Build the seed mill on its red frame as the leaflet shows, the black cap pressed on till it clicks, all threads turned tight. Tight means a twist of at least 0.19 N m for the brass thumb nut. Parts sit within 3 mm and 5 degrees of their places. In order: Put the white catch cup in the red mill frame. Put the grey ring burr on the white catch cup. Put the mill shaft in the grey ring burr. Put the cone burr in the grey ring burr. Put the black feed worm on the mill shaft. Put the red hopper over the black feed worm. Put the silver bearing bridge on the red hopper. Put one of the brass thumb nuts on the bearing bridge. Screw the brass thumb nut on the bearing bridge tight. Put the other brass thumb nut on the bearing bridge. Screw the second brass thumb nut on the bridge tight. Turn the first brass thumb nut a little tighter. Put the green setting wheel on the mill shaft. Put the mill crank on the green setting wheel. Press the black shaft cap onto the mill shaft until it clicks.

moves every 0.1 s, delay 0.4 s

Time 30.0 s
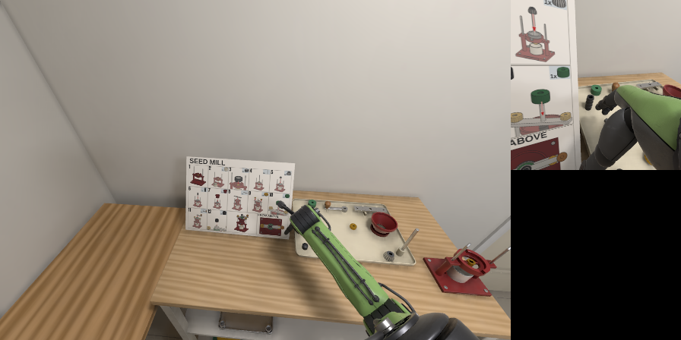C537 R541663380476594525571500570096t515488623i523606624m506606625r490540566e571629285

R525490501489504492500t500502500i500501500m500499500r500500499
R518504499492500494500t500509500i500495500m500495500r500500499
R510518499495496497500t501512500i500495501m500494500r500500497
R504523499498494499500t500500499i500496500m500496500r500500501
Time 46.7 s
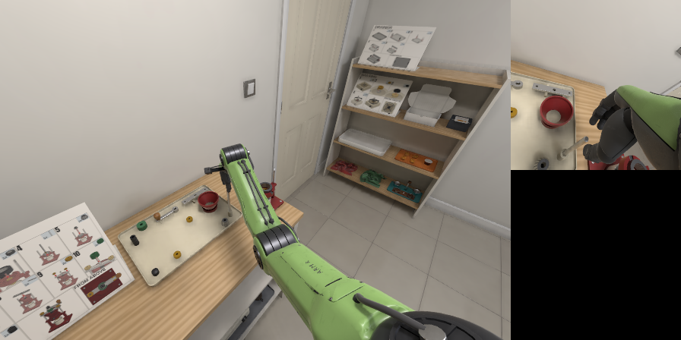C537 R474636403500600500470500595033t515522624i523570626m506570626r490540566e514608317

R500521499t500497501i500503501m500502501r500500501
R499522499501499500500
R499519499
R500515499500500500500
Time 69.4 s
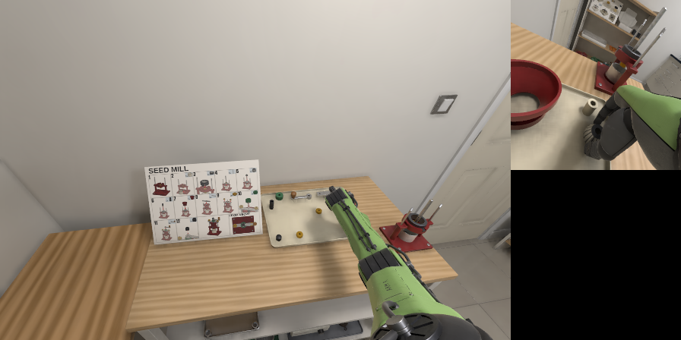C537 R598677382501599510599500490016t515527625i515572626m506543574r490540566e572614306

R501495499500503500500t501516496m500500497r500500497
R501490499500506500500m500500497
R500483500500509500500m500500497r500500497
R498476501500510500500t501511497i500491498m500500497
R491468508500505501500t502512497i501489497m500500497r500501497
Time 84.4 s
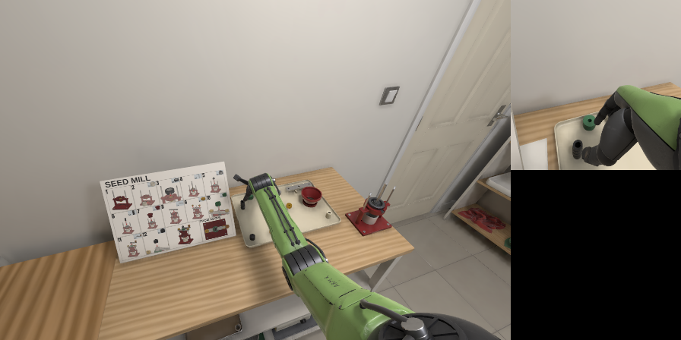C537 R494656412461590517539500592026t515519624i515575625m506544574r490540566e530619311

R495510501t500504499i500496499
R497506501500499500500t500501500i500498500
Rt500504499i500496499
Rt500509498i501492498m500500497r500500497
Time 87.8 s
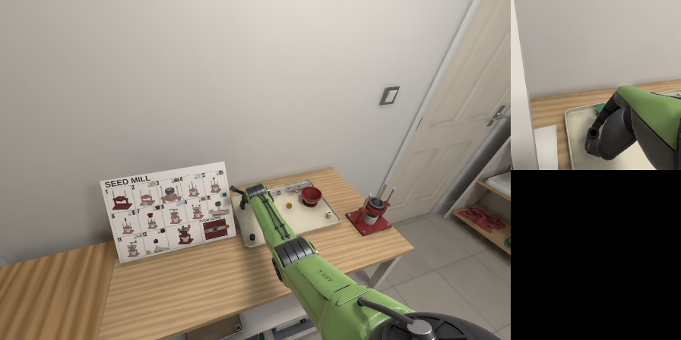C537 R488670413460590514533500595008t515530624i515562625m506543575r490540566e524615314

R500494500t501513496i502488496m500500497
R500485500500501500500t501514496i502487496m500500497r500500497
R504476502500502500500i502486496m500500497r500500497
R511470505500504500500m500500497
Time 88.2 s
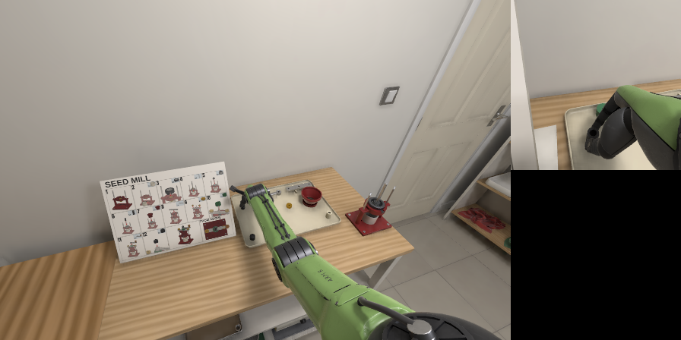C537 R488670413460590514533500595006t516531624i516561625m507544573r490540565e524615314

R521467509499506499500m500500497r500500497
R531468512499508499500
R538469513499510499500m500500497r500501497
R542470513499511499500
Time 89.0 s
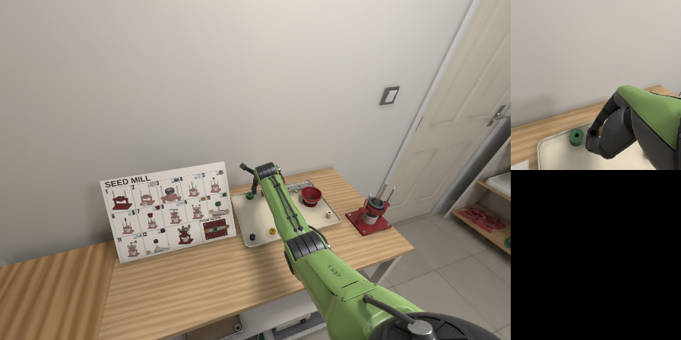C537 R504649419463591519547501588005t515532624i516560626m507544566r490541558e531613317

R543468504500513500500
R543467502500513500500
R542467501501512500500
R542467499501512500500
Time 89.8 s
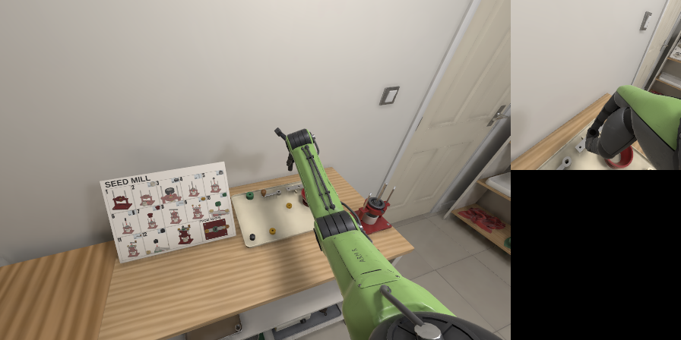C537 R541622425473591531575500566006t516532624i516560626m507545563r490542556e548603324

R518484496500506500500
R509493498500503500500
R502499499
hold
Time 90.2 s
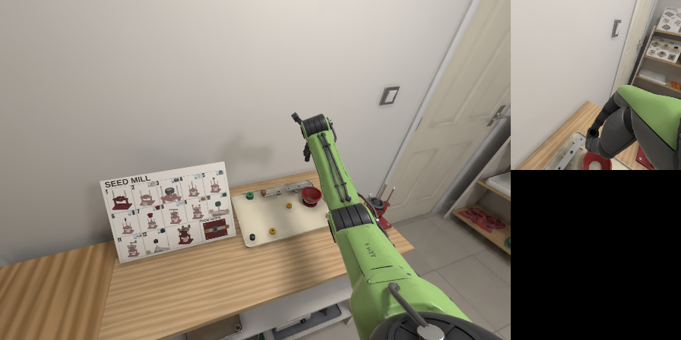C537 R555610423478591536585500553006t516532624i516560626m507545563r490542556e556598325

hold
B500500496
B500500484
B500500466
R502500499 B500500449
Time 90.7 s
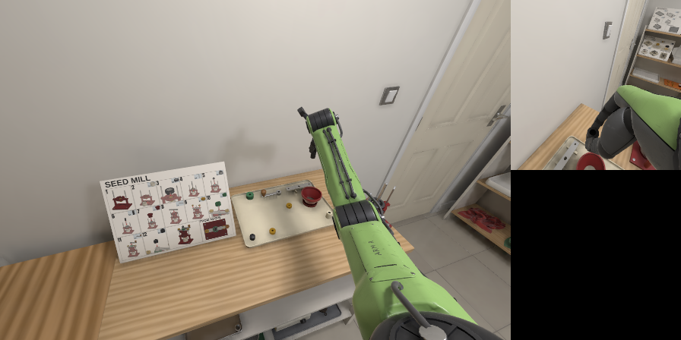C537 R559607423479591537587500549006t516532624i516560626m507545563r490542556e558596326

R503500499 B500500439
B500500435
R500499500t503513496r500501500 B500500436
B500500443
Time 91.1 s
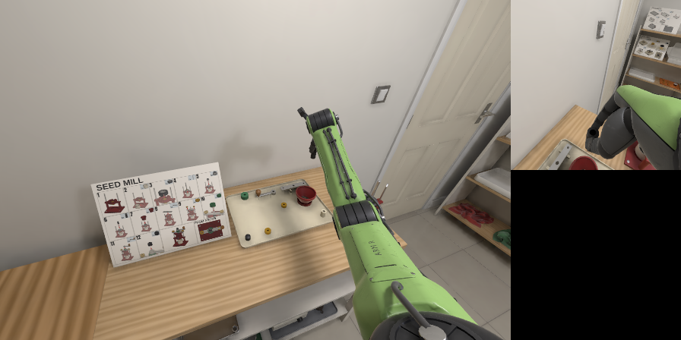C537 R559607422479591537587500549006t516532624i516560626m507545563r490542556e559596325

B500500455
B500500471
R498500500
R497500500
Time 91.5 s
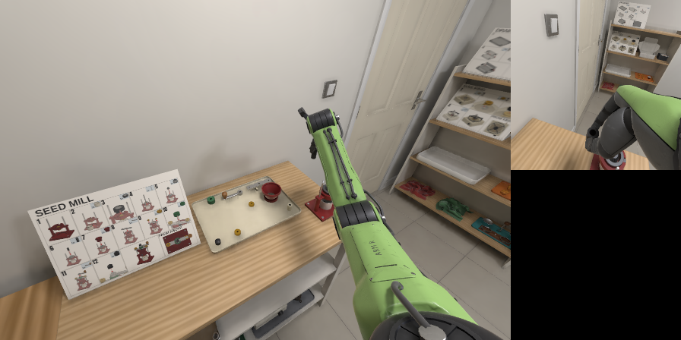C537 R559607423479591537587500549006t516532624i516560626m507545563r490543556e558596326

hold
hold
hold
R501501500
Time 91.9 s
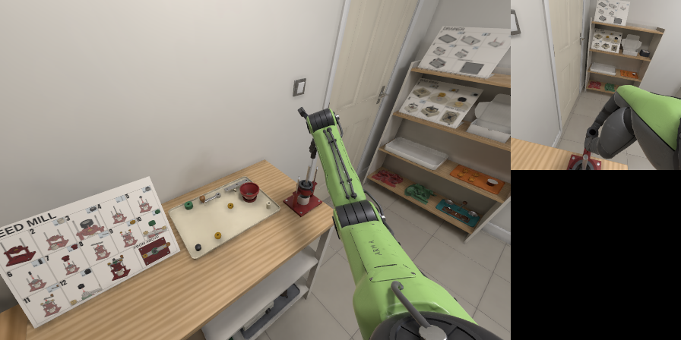C537 R559607423479591537587500549006t517532624i516560626m507545563r490543556e558596326

R499507500499498498500
R498513500498496497500
R498516500
R500516500
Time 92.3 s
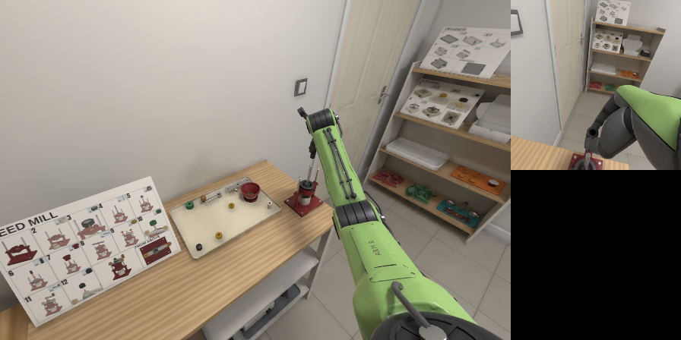C537 R559607423479591537587500549006t517532624i516560626m507545563r490543556e558596326

R500510500
hold
R499500500
hold
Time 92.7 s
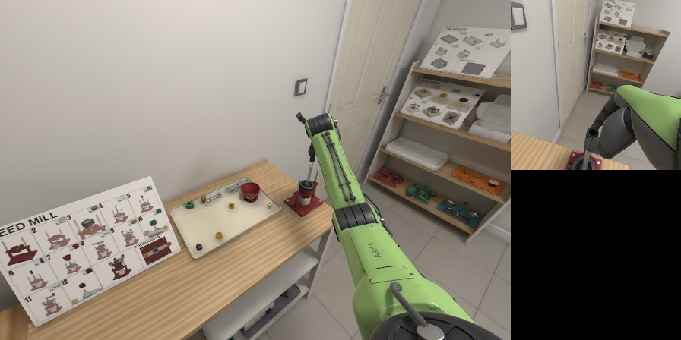C537 R559612423480592535585499552006t517532624i516560626m507545563r490543556e558598325

Rt500513496
R500502500500499499500
R500504499500498499500
R499505499
R499504500
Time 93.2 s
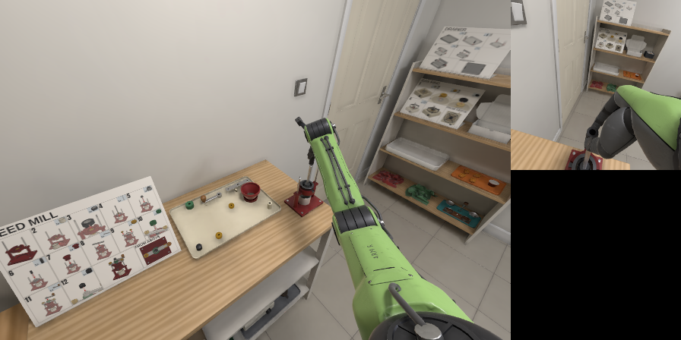C537 R559615423480592535585499552006t517532624i516560626m507545563r490543556e558599324

R500504500
R500505500
R500505499
R500504499
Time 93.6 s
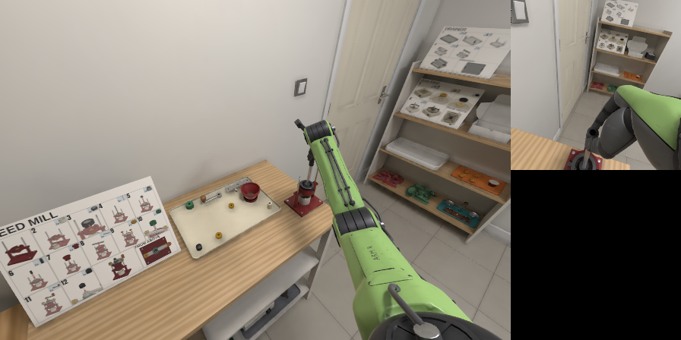C537 R558616423481592534584498553006t516532624i516560626m507545563r490543556e558600324

R500502500
hold
hold
hold
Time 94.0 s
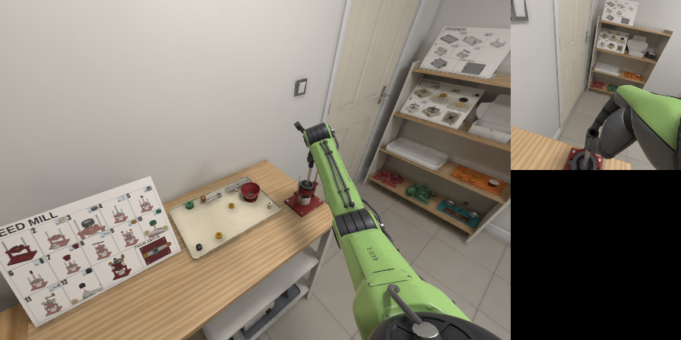C537 R559618422481592534584498554006t516532624i516560626m507545563r490543556e559600323

hold
hold
hold
R500499499
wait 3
R500508500
R500516500499499500500
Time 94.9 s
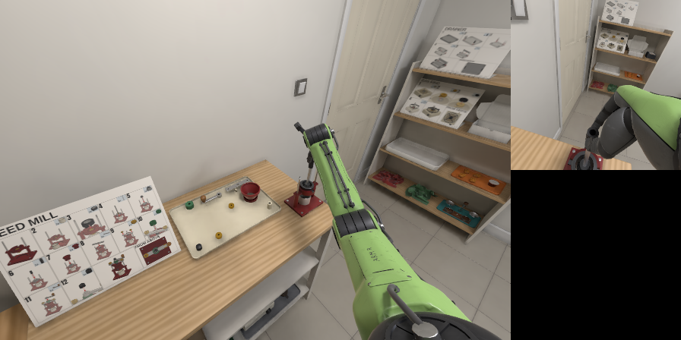C537 R559619423481592534584498554006t516532624i516560626m507545563r490543556e559601323

R500520500
R500520500500499500500
R500520500500499500500
R500519500500498500500
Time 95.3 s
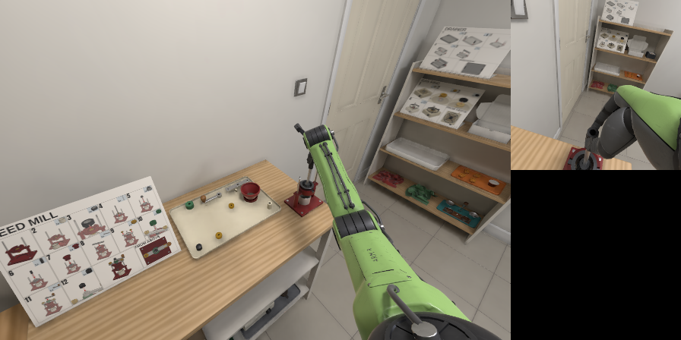C537 R559621423481592534584498554006t516532624i516560626m507545563r490543556e559601323

R500519500
R500519500500498500500
R500518500
R500517499500499500500
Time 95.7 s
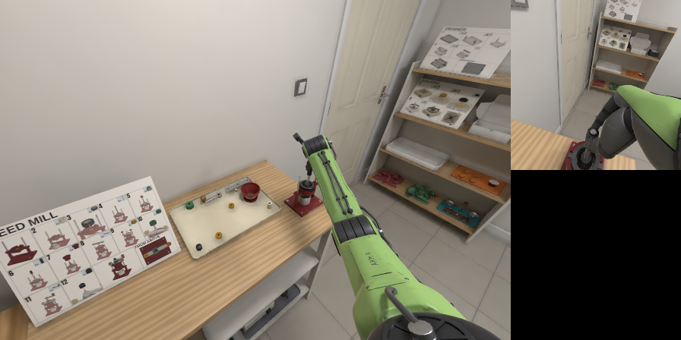C537 R559629423480592533584498555006t516532624i516560626m507545563r490543556e558604321

R500513499500499500500
R500509500500499500500
R500505500
hold
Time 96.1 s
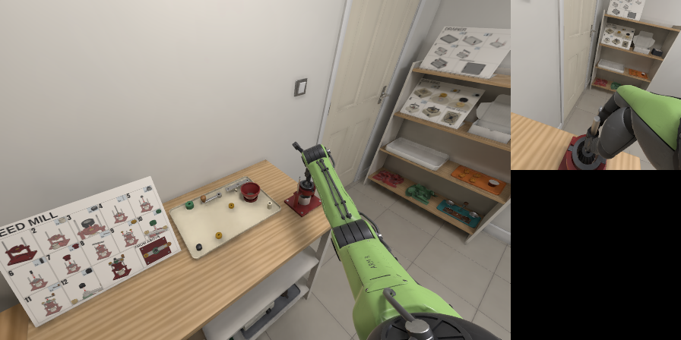C537 R559638423480592533582498557006t516532624i516560626m507545563r490543556e558606320

hold
hold
Rt501507498i501493498
Rt500501500i500499500
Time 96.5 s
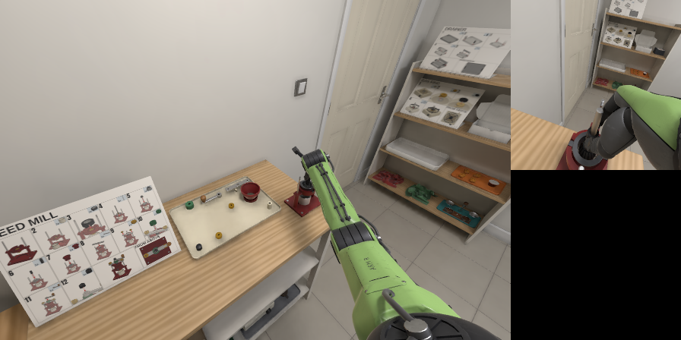C537 R559641423480592532582498558006t516532624i516560626m507545563r490543556e558607319

Rt500498500i500501500
Rt500497500i500503500
Rt500496500i500504500
Rt500496500i500505500m500500502r500499502
Rt499497500i499504500m500499505r500499505
Rm500500506r500499505
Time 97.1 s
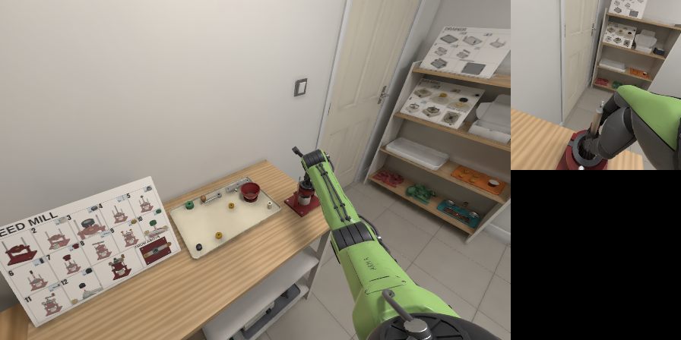C537 R559641423480592532582498558008t516530624i516562626m507545563r490543556e558607319

Rm500500506r500499505
Rm500500503r500499505
R500495498500501500500m499500502r500499504
R502487495500502500500m499500502r500499503
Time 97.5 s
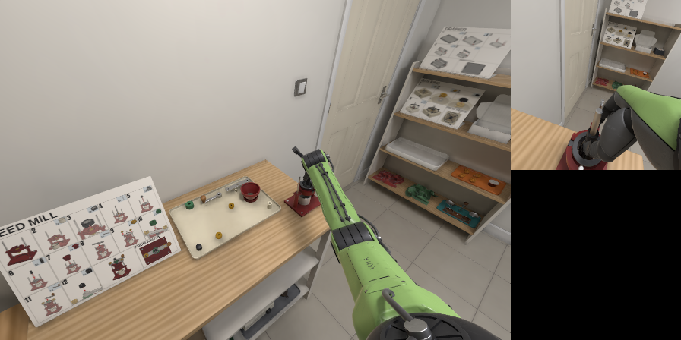C537 R559641423480592532582498558015t516526624i516567626m507544566r490542559e558607319

R505478492500504500500r500499502
R506471489500506500500m500500502
R503468486500506500500m500500502
R497467481500506501500
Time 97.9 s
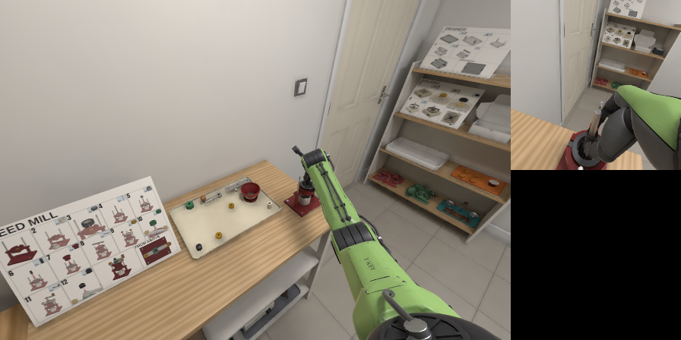C537 R559640422480592533582498557015t515526624i515568626m506544571r490541564e558607319

R489472478501505501500
R484482478501503502500m500500501
R485491483
R492497492
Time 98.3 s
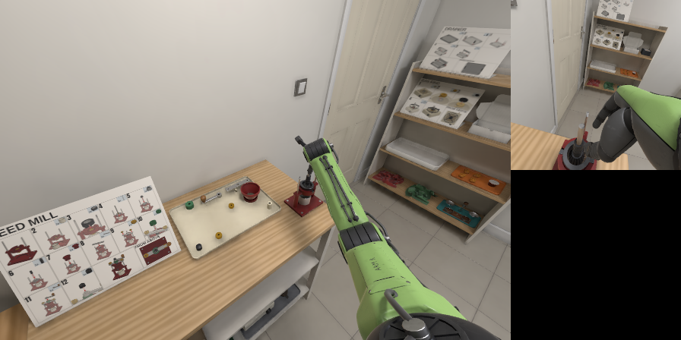C537 R561627417483592535587497550015t515526624i515568626m506544573r490540566e562606318

hold
hold
R499500500
Rt500499500i500501500m500500501
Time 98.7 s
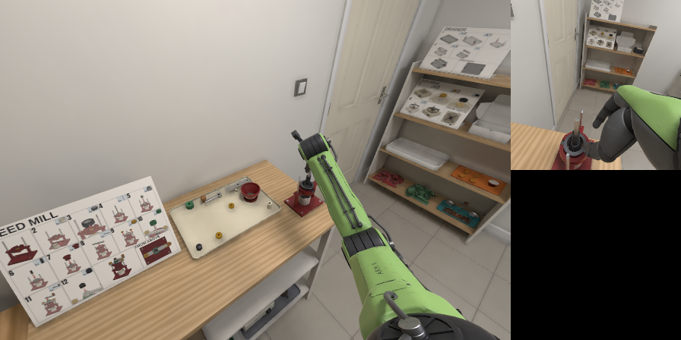C537 R555620409483591537589498546015t515526624i515568626m506544574r490540566e564608316

Rt499491502i501511502m500501510
Rt499478502i503523502m499513534
Rt500468500i506531499m497543548
Rt501471497i506526497m500557539
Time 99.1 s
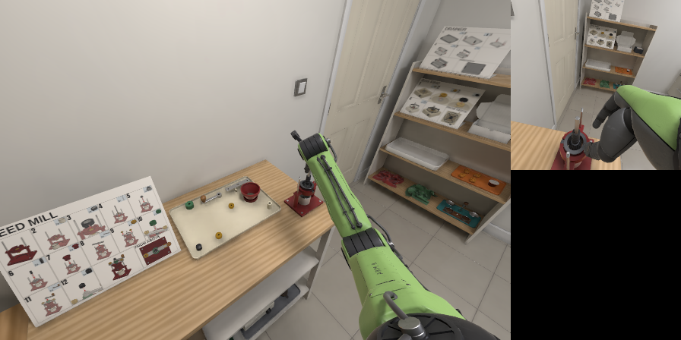C537 R555620409483592536589498546015t515526624i515568626m506544574r490540566e564608316

Ri506516496m501543518
Ri503507498m502525502
Rt500497499m501511499
hold
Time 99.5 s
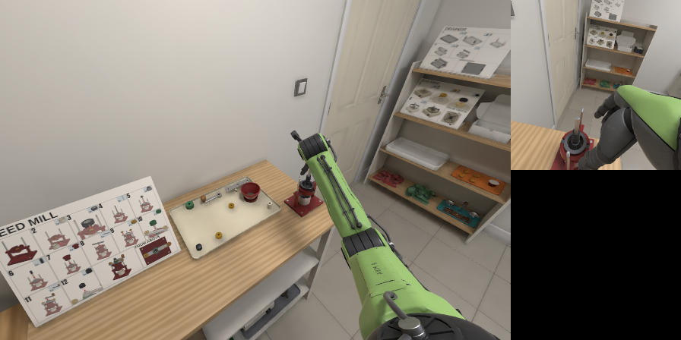C537 R555620409483592536589498546065t515501626i520595627m504567618r490540566e564608316

hold
hold
B500500504
B500500516
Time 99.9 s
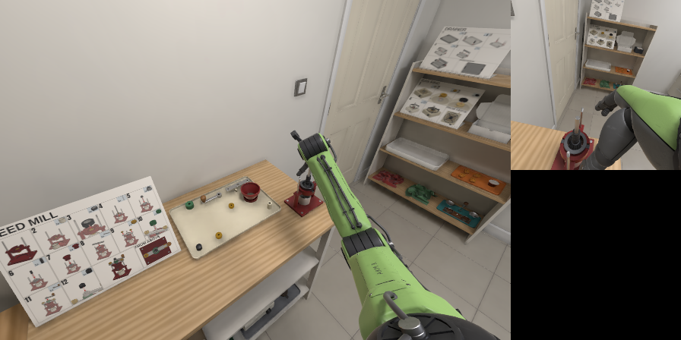C537 R555620409483592536589498546096t515488623i524605624m506604625r490540566e564608316

B500500534
R498500501 B500500550
R497500501 B500500561
R497500500 B500500566
B500500566
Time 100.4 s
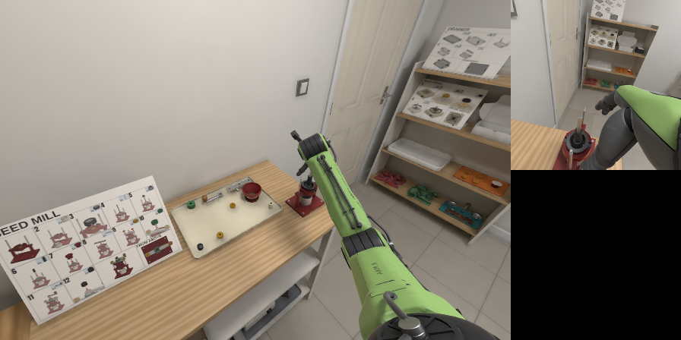C537 R555620409483592536589499546096t515488623i524606624m506606625r490540566e563609316

B500500560
B500500550
B500500536
R501500499 B500500518
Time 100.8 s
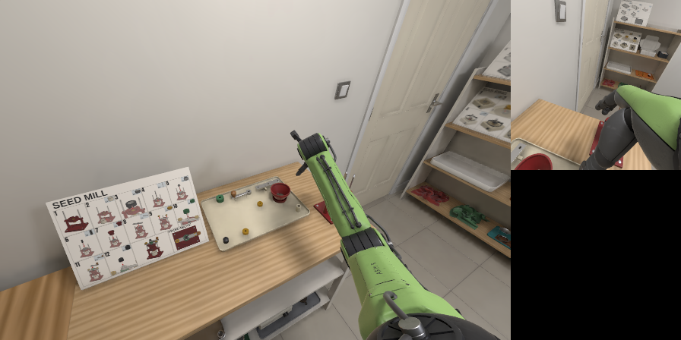C537 R555620409482592536589499546096t515488623i524606624m506606625r490540566e563608316

R502500499
hold
R501499500
hold
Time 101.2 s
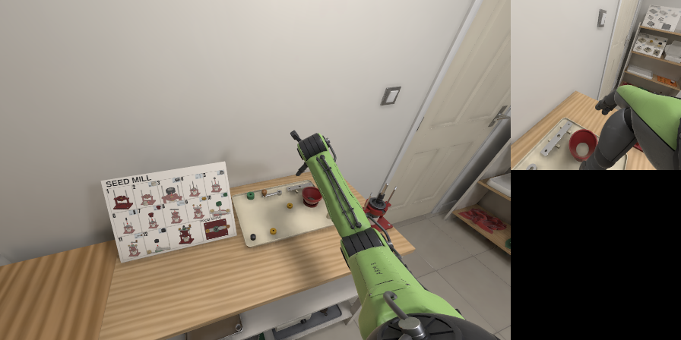C537 R555620409483592536589499546096t515488623i524606624m506606625r490540566e564609316

hold
hold
hold
R508515507500501500500
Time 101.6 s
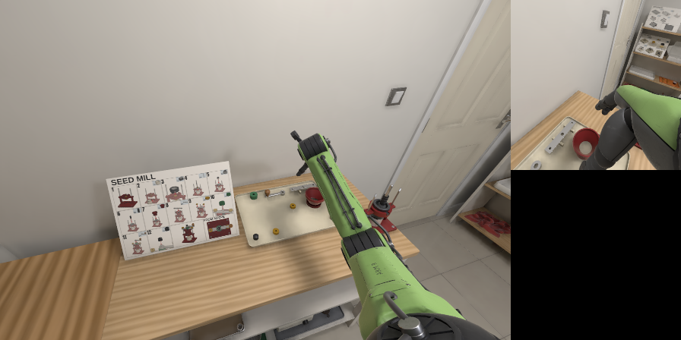C537 R555620409483592536589498546096t515488623i524606624m506606625r490540566e563609316

R517531513501502501500
R522541515501503501500
R525544513501503501500
R525543510501502501500
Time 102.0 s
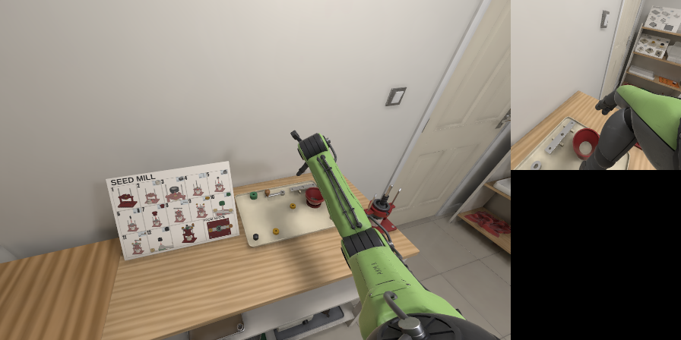C537 R555620409483592536589498546096t515488623i524606624m506606625r490540566e564608316

R523540507
R518536505
R513532504501499501500
R508526504501498500500
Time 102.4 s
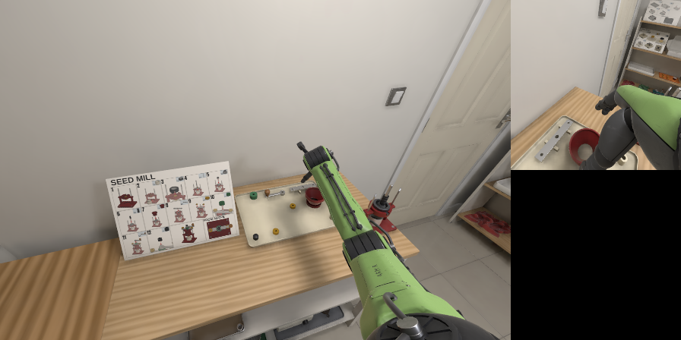C537 R563636415483591537590500543096t515488623i524606624m506606625r490540566e564610314

R503520503501497500500
R501511502
R500504500500499500500
hold
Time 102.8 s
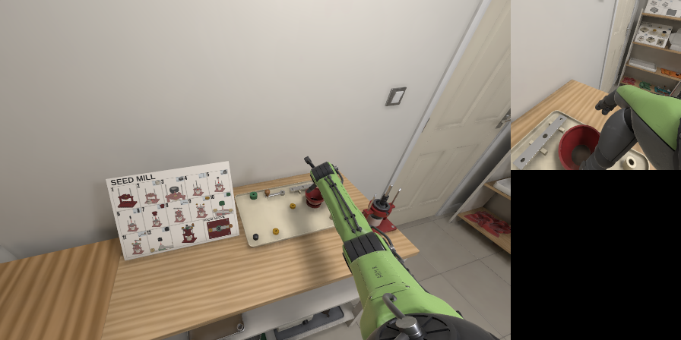C537 R571652418482591538590500543096t515488623i524606624m506606625r490540566e564610314

hold
R499506502500498500500
R497512505500496500500
R496515506500495500500
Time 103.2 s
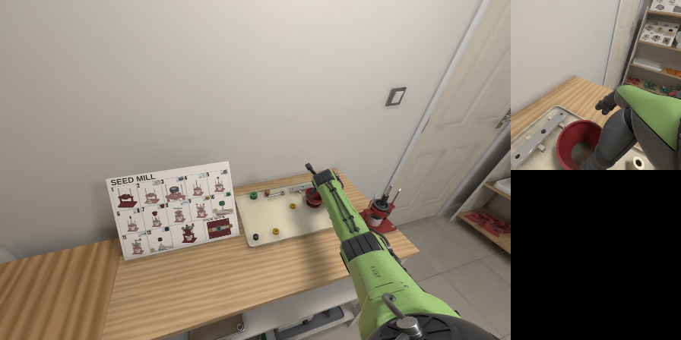C537 R572658419480590538589500546096t515488623i524606624m506606625r490540566e563610314

R496513506500496500500
R497510504500496500500
R497507502
R499504501
